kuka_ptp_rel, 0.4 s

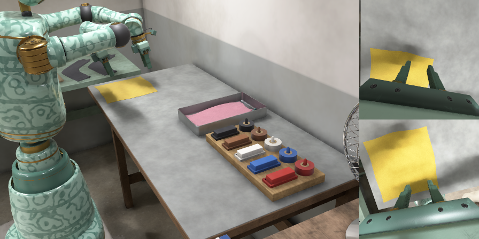R joints 103 -7 -96 100 116 -114 144, 397 88 115, 26 -9 -96, -1 -100 9, 43. L joints 105 25 -98 87 -119 88 -143, 583 88 114, 18 -9 -98, -1 -100 9, 43. Torso joints 257. Base. Camera 47 -1575 689, 34 83 -45, 91 -41 -8

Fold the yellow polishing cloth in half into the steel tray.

R: PTP_REL {A1 -4.84, A2 -3.04, A3 -1.07, A4 -2.09, A5 -7.89, A6 4.14, A7 0.27}
R: GRIP(48.3)
L: PTP_REL {A1 -0.87, A2 2.31, A3 -3.44, A4 3.78, A5 -3.17, A6 -0.08, A7 2.22}
L: GRIP(48.7)
